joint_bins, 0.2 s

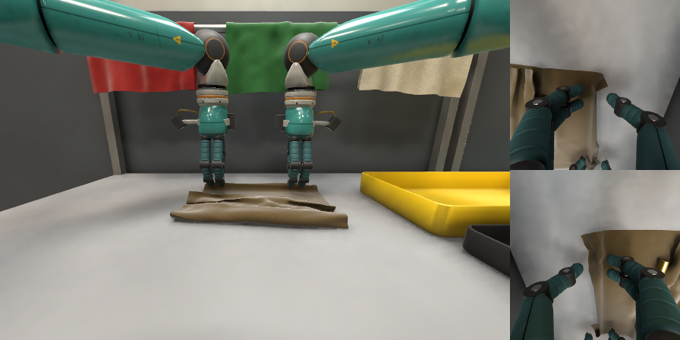R joints 108 46 -74 82 -93 86 59, 588 -88 32, 10 1 -99, -99 0 -10, 33, tips 0 -26 145, 12 25 147, -12 25 147. L joints 109 46 -75 83 -92 86 60, 583 82 34, 11 0 -99, 99 -1 11, 33, tips 0 26 145, 12 -24 147, -12 -24 146. Torso joints 412. Base. Head 0 13. Camera 193 0 134, 98 0 -22, 0 -100 0

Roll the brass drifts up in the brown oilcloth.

125 126 127 125 130 128 126 68 128 128 128 128 128 128 128 128 128 125 126 127 125 130 128 126 68 128 128 128 128 128 128 128 128 128 128 128 128 128 128 128
